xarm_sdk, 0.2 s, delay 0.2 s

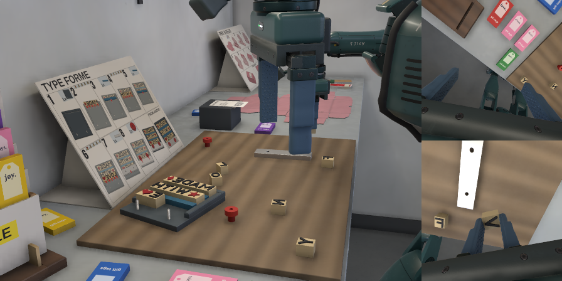R 202 -452 91, 0 -1 -100, 20 -98 1, 27. L 352 270 289, 0 0 -100, 18 -98 0, 110. Base. Camera 407 775 430, 5 -95 -30, -100 -4 -3
right.set_servo_cartesian([202.1, -452.2, 91.3, 179.4, 0.3, 11.5])
right.set_gripper_position(207)
left.set_servo_cartesian([352.4, 269.5, 288.6, 179.8, 0.0, 10.3])
left.set_gripper_position(850)
base.move(0.0, 0.0, 0.0)

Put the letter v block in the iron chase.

right.set_servo_cartesian([296.4, -390.9, 93.1, 179.6, -0.4, 2.0])
right.set_gripper_position(137)
left.set_servo_cartesian([352.9, 269.8, 288.7, 179.8, 0.0, 10.3])
base.move(0.0, 0.2, 0.0)
